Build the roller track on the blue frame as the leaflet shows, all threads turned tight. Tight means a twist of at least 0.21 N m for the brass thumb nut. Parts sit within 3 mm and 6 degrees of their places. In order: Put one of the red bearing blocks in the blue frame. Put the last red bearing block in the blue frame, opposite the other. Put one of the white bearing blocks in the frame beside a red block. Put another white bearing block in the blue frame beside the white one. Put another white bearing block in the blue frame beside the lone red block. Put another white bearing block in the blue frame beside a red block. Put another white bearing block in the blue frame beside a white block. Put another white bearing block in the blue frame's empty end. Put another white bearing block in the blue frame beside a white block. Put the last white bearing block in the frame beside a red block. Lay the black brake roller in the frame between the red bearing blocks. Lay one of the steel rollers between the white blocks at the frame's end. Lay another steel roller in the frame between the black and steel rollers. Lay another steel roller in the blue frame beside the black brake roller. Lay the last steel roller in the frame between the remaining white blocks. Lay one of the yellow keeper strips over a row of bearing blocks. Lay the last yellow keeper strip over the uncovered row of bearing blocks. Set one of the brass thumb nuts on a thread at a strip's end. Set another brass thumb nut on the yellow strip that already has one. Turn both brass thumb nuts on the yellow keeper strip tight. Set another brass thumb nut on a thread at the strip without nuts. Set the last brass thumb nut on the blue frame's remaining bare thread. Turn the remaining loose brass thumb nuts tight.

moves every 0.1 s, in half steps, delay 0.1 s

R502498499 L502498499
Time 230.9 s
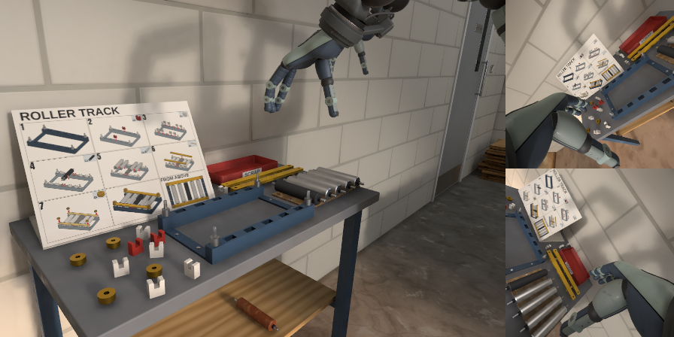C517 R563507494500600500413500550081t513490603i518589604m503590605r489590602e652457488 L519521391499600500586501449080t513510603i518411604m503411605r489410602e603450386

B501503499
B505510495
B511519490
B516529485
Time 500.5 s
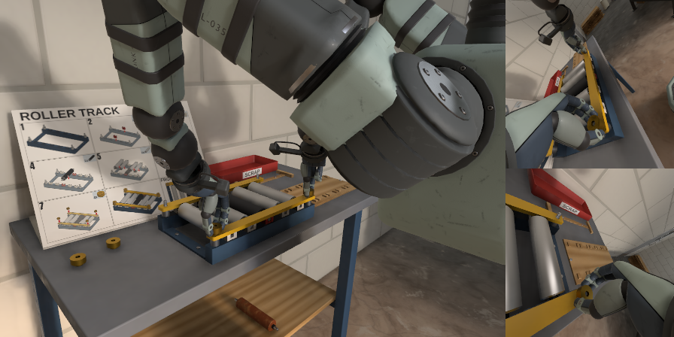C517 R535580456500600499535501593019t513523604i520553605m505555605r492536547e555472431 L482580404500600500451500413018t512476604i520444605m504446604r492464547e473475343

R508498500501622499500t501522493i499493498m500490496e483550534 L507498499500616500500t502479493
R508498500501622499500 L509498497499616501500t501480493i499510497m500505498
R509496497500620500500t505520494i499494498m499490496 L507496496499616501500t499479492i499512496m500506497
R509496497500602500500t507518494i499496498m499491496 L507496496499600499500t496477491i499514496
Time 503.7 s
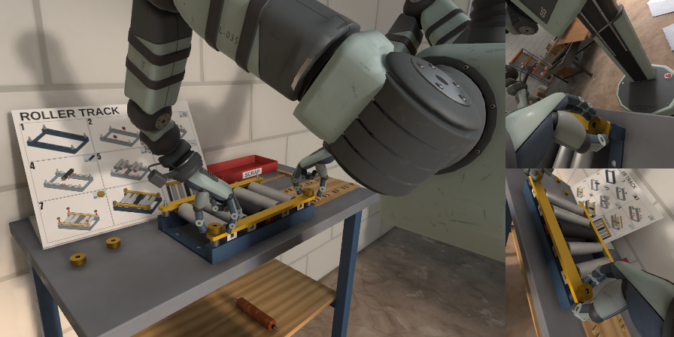C517 R536580456501600500404501527036t512515604i520563605m506564606r492534555e597473463 L483580404500600500401500486036t513485605i520437605m505437605r492466555e477479360

R500498500501390501500 L500498497500488500500
R501500499501414501500 L500498500500490500500
R501498499500458500500
hold
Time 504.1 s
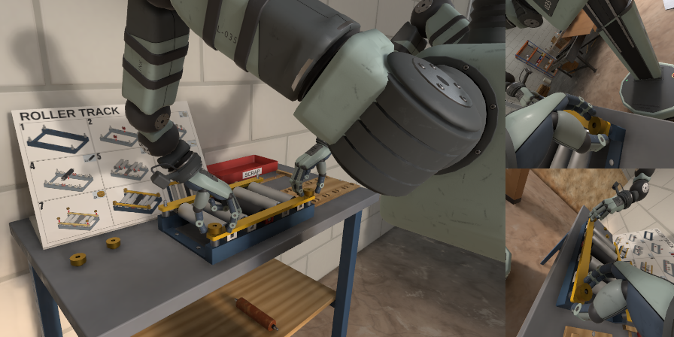C517 R536580456499600501409500458036t512515604i520563605m506564606r492534555e602477466 L483580404500600500402500478036t513485605i520437605m505437605r492466555e476479358

hold
R501498496500500500500
hold
hold
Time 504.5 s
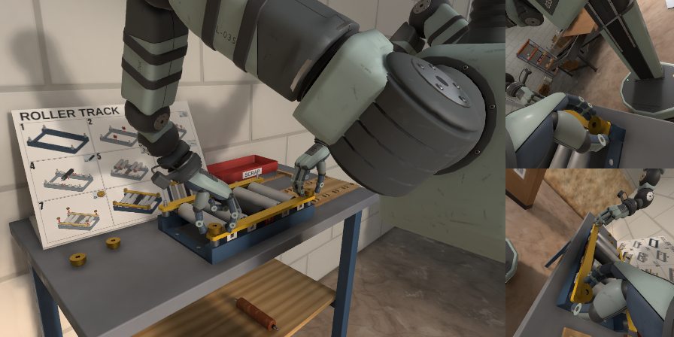C517 R536580456500600500411500454036t512515604i520563605m506564606r492534555e601477466 L483580404500600500403500477036t513485605i520437605m505437605r492466555e476479358

hold
R501500499
L501498499
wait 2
R501496499500502500500t500502500i500499500m499497499 L499498496501502501500t500497500i500502500m500502500
R500496497500504500500t500506500i500496500m499493499 L497498494501504501500t500494500i500505500m500505500
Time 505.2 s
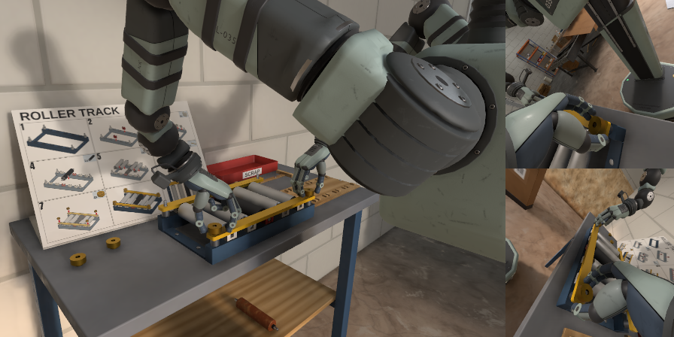C517 R536580456500600500411500454036t512515604i520563605m506564606r492534555e601477466 L483580404500600500403500478035t513485605i520437605m505437605r492466555e476479358

R500496497500504500500t500509500i500492501m499490500 L499500496500504500500t500490499i500508500m500508500
R501498499500504500500t500510500i500490500m500495500 L500500497500504500500t500494499i500507500m500510500
R501500499500506500500t500504500i500496500m500496500 L500500497500506500500t500495500m500505500
R501500499500506500500t500498500i500498500m500501500 L501498499500506500500t500495499m500502499
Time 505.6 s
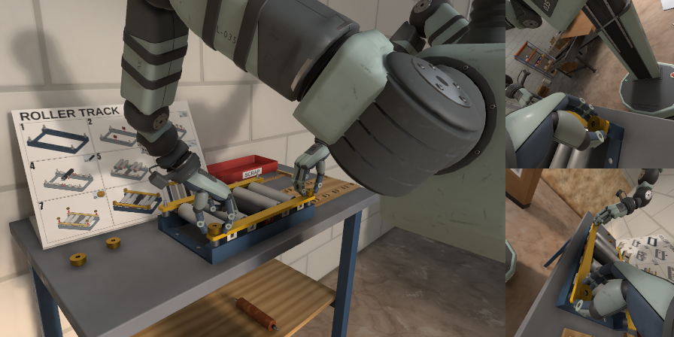C517 R536580456500600500410500456023t513521605i520557606m505557606r492534555e602477466 L483580404500600500402500480023t513479604i520443605m505443605r492466555e476479359

R501500499500504500500t501513496i499493498m500492497r500500499 L500498497500504500500t502481494i498509497m500508496r500500498
R501500499500506500500t503528489i498486495m499485493r500500497 L500498497500506500500t503472489i498513495m500512494
R501498499500512500500t505537482i498481493m499480491 L501498499500512500500r500500497
R501498499501520501500 L501498499500520500500t503473489i498515495m500515494
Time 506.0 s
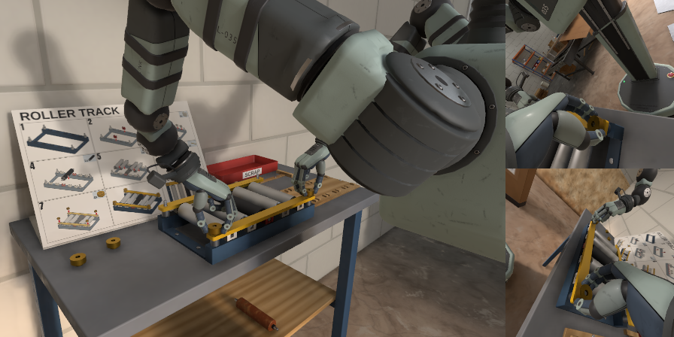C517 R536580456500600500408500461019t513523604i520554605m505555605r492534553e602477466 L482580403500600500401500485019t513476604i520444605m505444605r492466553e477479360

R501498499501524501500r500500498 L501498499500524500500t502472488r500500498
R500498500500524500500r500500498 L503498497500524500500r500500498
R500498500501524499500t505533484i496484494r500500498 L503498497500522500500m499514494r500500498
R500498500501524499500t506530486i496486495m500482492r500500498 L500498497500522500500t500470486i498515495m499515493r500500498
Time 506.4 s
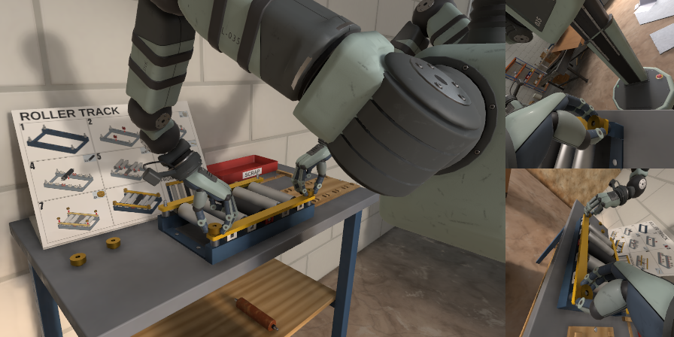C517 R536580456500600500403500476017t511524604i521552605m504556605r492534551e603476466 L483580404500600500400500502018t516476604i520445605m506445605r492466551e479480365

R501498501500524500500t507528488i497488496m500484493r500500498 L500498497500524500500t500467484i498517494m499516493r500500498
R500498503500524500500t508525490i498490496m501486494r500500498 L501498496500524500500t499467484r500499498
R501498504503524500500t509523492i498491497r500501498 L501498496500524500500t498468485r500499498
R501498501503524500500t509522492 L501498496500524500500t497470485i497516494m500515493
